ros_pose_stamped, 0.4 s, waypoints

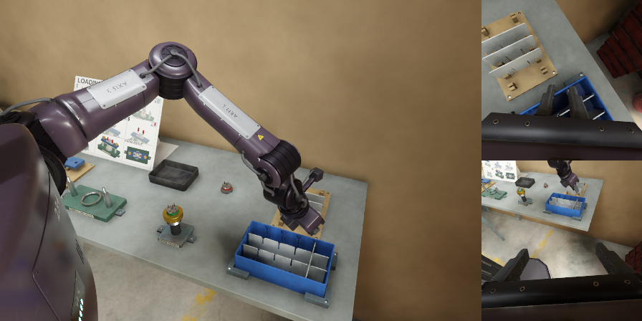R 363 -300 317, 26 78 -57, 95 -32 0, 110. L 621 164 117, 52 12 -84, 21 -98 0, 22. Base. Camera 243 -303 735, 30 76 -58, 93 -37 0
right_pose: {position: {x: 0.3631, y: -0.2999, z: 0.3169}, orientation: {x: -0.721, y: -0.517, z: -0.376, w: 0.270}}
right_gripper: {position: 0.1100}
left_pose: {position: {x: 0.6211, y: 0.1644, z: 0.1173}, orientation: {x: -0.955, y: -0.102, z: -0.277, w: 0.032}}
left_gripper: {position: 0.0221}
base: {forward: 0.0000, left: 0.0000, turn_left: 0.000}

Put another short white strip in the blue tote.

right_pose: {position: {x: 0.3629, y: -0.2999, z: 0.3170}, orientation: {x: -0.721, y: -0.517, z: -0.376, w: 0.270}}
left_pose: {position: {x: 0.6414, y: 0.2163, z: 0.1170}, orientation: {x: -0.951, y: 0.132, z: -0.276, w: -0.037}}
base: {forward: 0.0000, left: -0.0001, turn_left: 0.000}
